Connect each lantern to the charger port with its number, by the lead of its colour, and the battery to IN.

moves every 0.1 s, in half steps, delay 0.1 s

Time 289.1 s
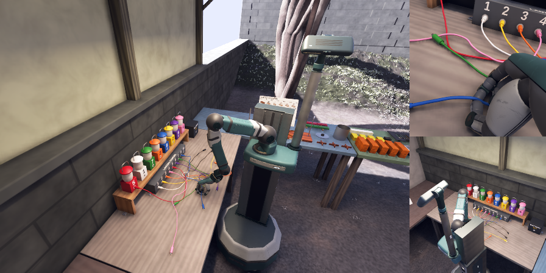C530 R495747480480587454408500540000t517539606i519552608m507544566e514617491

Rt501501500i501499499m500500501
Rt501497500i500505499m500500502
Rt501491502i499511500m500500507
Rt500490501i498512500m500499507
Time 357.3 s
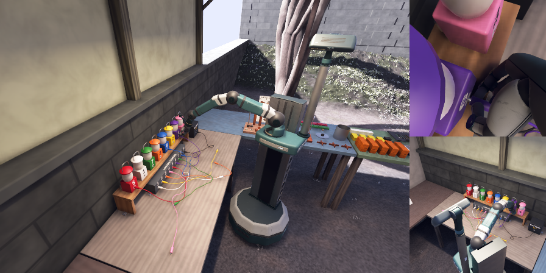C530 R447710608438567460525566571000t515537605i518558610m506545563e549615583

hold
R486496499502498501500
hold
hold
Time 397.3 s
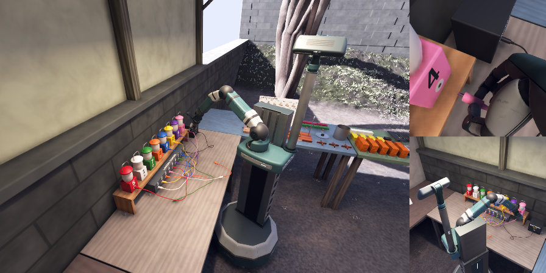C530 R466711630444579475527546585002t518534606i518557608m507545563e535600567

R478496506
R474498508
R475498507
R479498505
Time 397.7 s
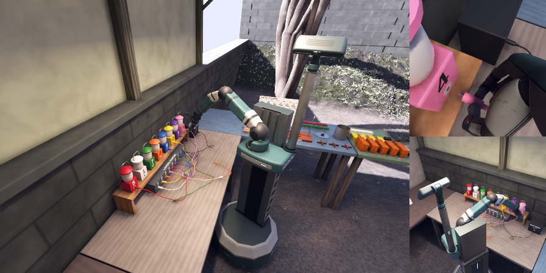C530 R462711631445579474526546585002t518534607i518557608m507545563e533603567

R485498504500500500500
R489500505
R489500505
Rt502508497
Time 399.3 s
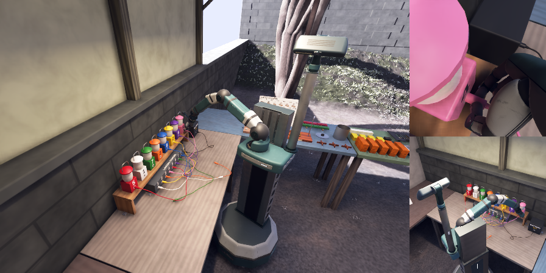C530 R456711632444579473527547584000t517537605i518558609m507545563e531607568

hold
Rt504520487i505478485
R484496501t501507496i502491496
R490498500t500499500i500501500
R496498499500500500500t501496500i500503500
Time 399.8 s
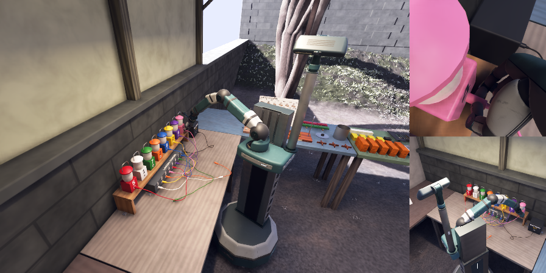C530 R456710632444579474526547584000t516538605i518560609m507545563e531607568

R509494501t501494502i499504500
R523488502500502500500t500490502i499505499m500499505
R538474503500504500500t500494501i499504498m500498507
R548464495500504500500t501497500i500502499m500498508
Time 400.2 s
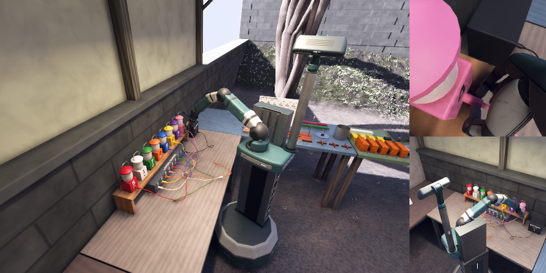C530 R460708632444579475528547584010t517529607i517565608m507544567e533603567

R552464466m500500506
R554470433i500499500m500501505
R551478406498494499500
R547488388498490499500
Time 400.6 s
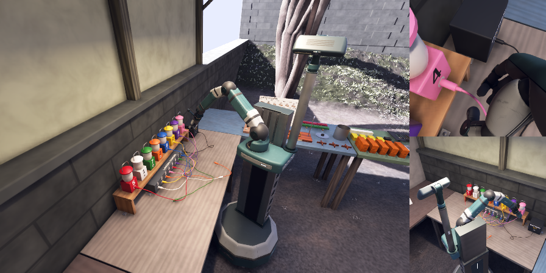C530 R471701620444579475528547584010t518529606i517565608m507543573e540588560

R544492381500490500500
R544494378500490500500
R546494378498488499500
R546494378498486499500
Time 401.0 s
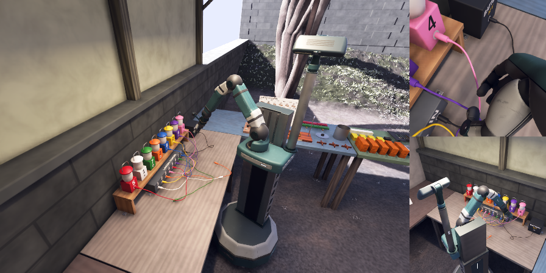C530 R482700595445579471521547586010t518529606i517565608m507544574e546576548

R548494379498486499500
R549494382498486499500
R545494390498486499500
R539494402500486500500
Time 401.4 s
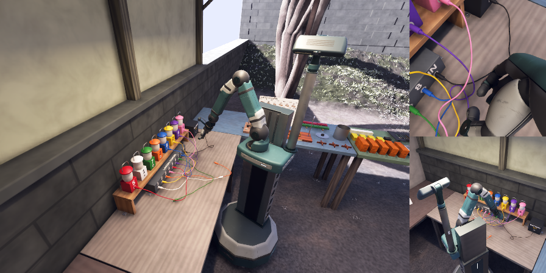C530 R493698571449579466513547588010t518529606i517565608m507544574e553568536

R527496428500488500500
R517498453498492499500
R506500477
hold
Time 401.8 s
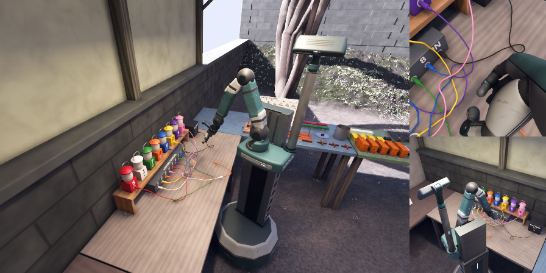C530 R498698560451579463508547588010t518529606i517565608m507544574e557566531

hold
hold
B500500501
B500500509
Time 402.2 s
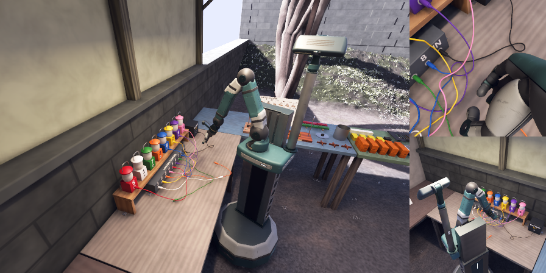C530 R497698560451579463508547588010t518529606i517565608m507544574e557566531

B500500523
B500500540
R500500497 B500500554
B500500564
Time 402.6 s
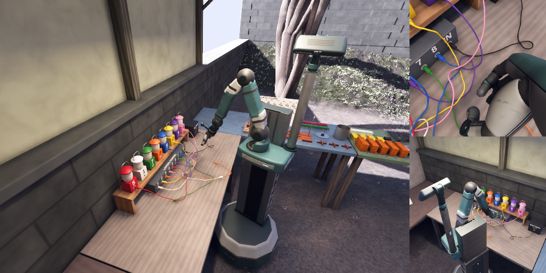C530 R494698549455579457498547588010t518529606i517565608m507544574e556566527

B500500569
B500500571
B500500568
B500500560
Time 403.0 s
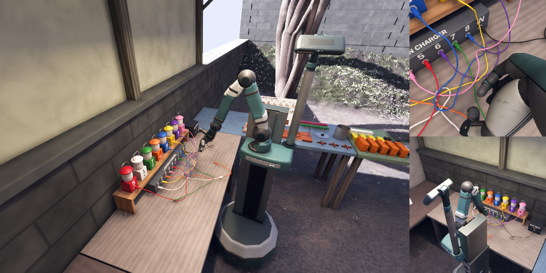C530 R491698528465579449480547586010t518529606i517565608m507544574e557566519

B500500548
B500500534
B500500518
R499498502 B503500505
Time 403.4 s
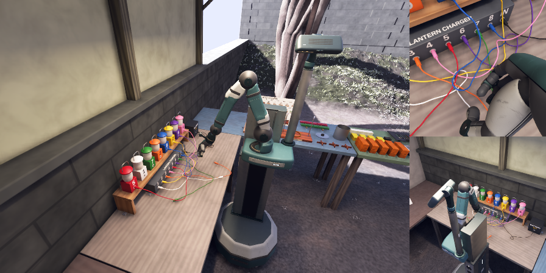C530 R491698517471579446471547583010t518529606i517565608m507544574e557566515

B511500499
B521500498
B532500499
R500502497 B542500500
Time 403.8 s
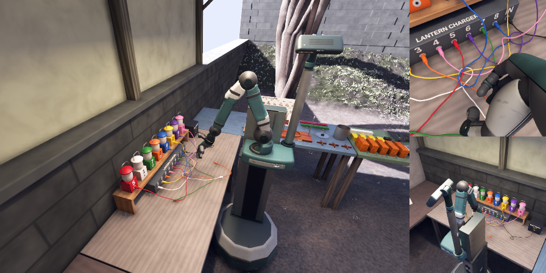C530 R489697510470579446471547583010t518529606i517565608m507544574e555566507

B550500500
B557500500
B563500500
B566500500
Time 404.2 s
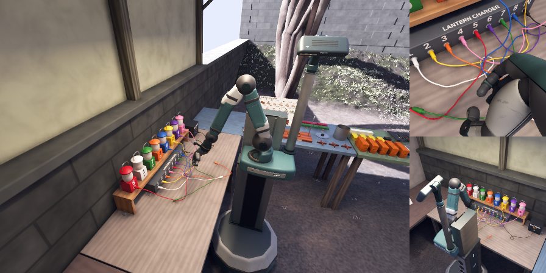C530 R482698487470579446471547583010t518529606i517565608m507544574e548566485

B568500500
B568500500
B567500500
B563500500
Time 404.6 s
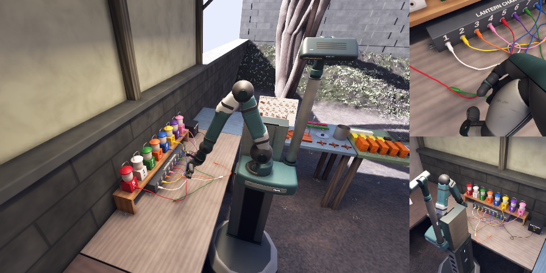C530 R473698459471579446471547584010t518529606i517565608m507544574e539566457

B558500500
B551500500
B543500500
B533500500
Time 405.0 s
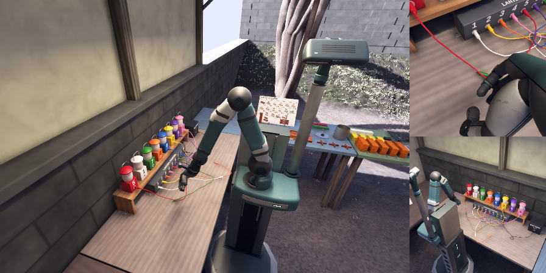C530 R466698438471579446471547584010t518529606i517565608m507544574e532566436

B523500500
B512500500
B503500498
B500500492
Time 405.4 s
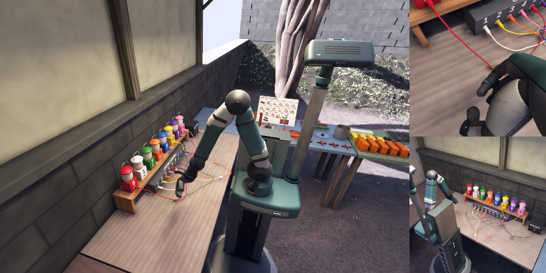C530 R464698432470579446471547584010t518529606i517565608m507544574e531566430

B500500483
B500500473
R500500500 B500500464
B500500456
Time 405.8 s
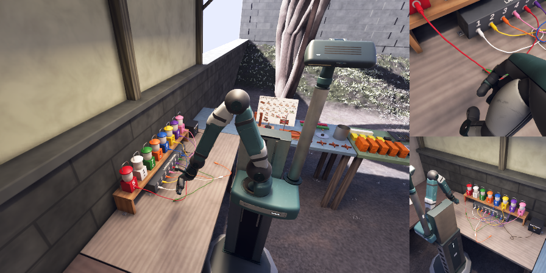C530 R464698439467579448477547585010t518529606i517565608m507544574e530566432

B500500448
B500500441
B500500435
R499500502 B500500430
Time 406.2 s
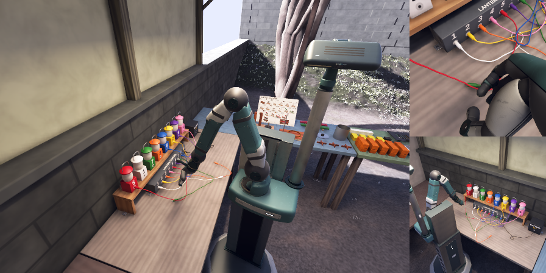C530 R466698457458579455492547588010t518529606i517565608m507544574e530566439

B500500425
B500500422
R502500501 B500500419
B500500417
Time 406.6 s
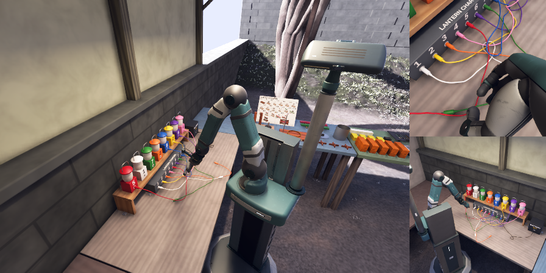C530 R473698480449579465513547587010t518529606i517565608m507544574e531566447

B500500417
B500500418
B500500419
B500500421
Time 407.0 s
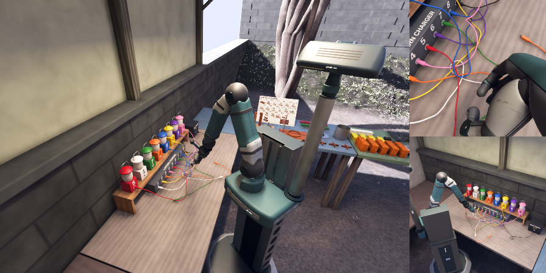C530 R486698502442579479534547582010t518529606i517565608m507544574e534566456

B500500424
B500500429
B500500435
B500500442
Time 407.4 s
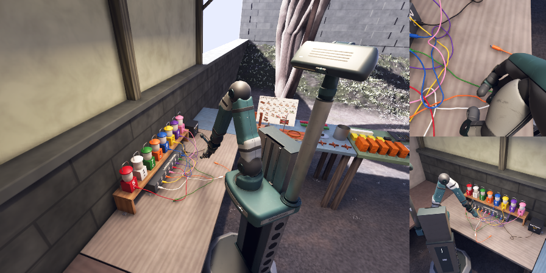C530 R501698518439579492550547573010t518529606i517565608m507544574e538566463

R500500500 B500500449
B500500456
B500500465
B500500473
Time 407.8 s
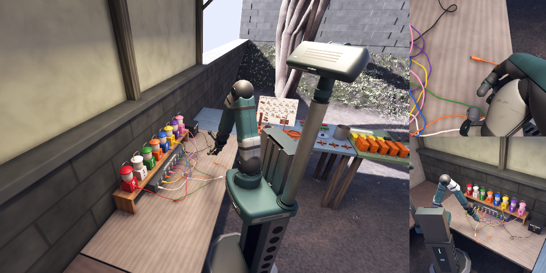C530 R512698526438579500560547565010t518529606i517565608m507544574e542566467

R498500499 B500500482
B500500491
hold
hold
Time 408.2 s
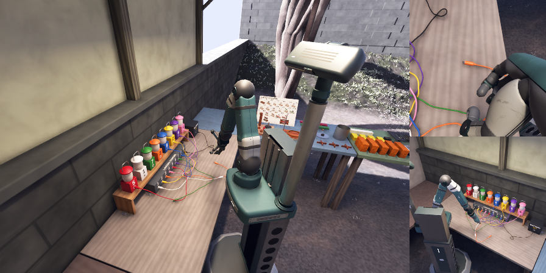C530 R515698528438579502562547563010t518529606i517565608m507544574e543566467

R486506499503494500500 B500500500
R470512498504486498500
R442524495508472496500
R417534489511460495500
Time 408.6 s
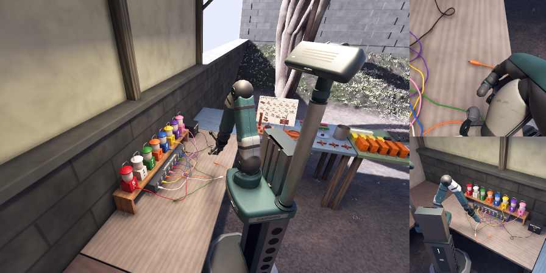C530 R509700527439580498555544571010t518529606i517565608m507544574e540567471

R398540478514452495500
R390544465518446496500
R390546450520444497500
R394546438520444497500
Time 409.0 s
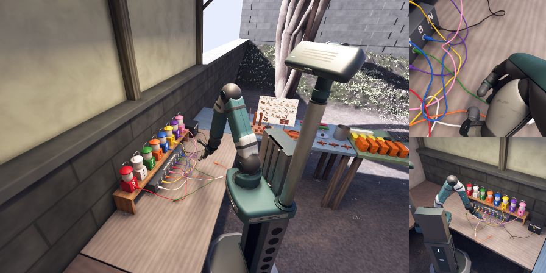C530 R488710520446583486525532591010t518529606i517565608m507544574e526575477

R405546424520444497500
R415548409520444497500
R428548398520446500500
R441546391520446500500
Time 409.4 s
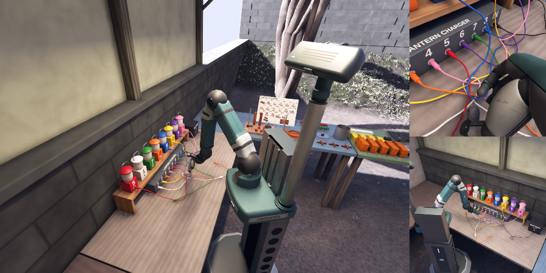C530 R471720502456587478487518598010t518529606i517565608m507544574e509583477

R456546384520446500500
R468546380522448501500
R483548391518454503500
R490548409515462503500
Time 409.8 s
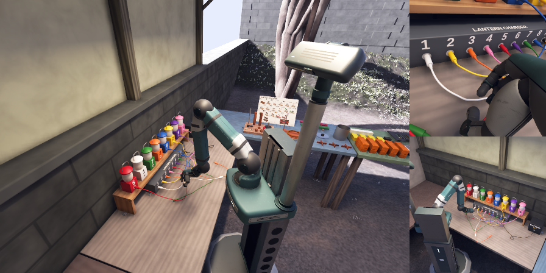C530 R465730480465591477452504588010t518529606i517565608m507544574e493595472

R495542442509476501500
R498532476
R500518493
hold
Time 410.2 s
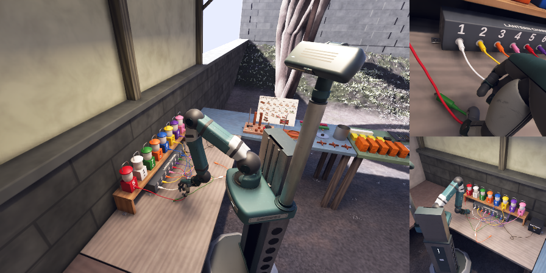C530 R464737473467591477443500582010t518529606i517565608m507544574e486604470

hold
R498500499
B499500499
B491500492
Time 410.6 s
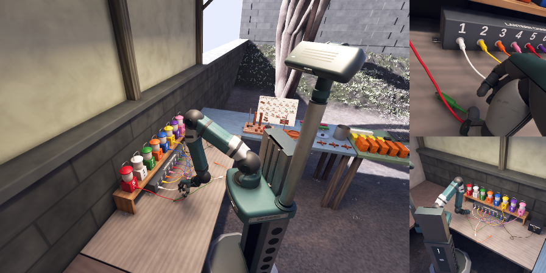C530 R464737472467591477443500582010t518529606i517565608m507544574e486604470

B477500479
B461501465
R506498502 B450502454
R503498502 B445503450
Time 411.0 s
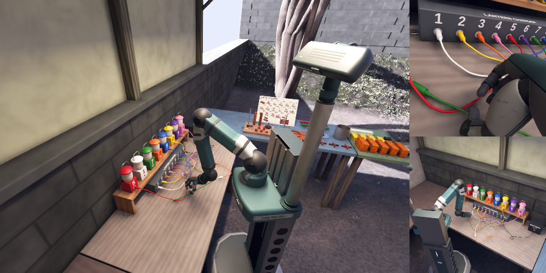C530 R482737484465591480451500587010t518529606i517565608m507544574e504604480

B447502452
B455502460
B467501471
R498502499 B483501485
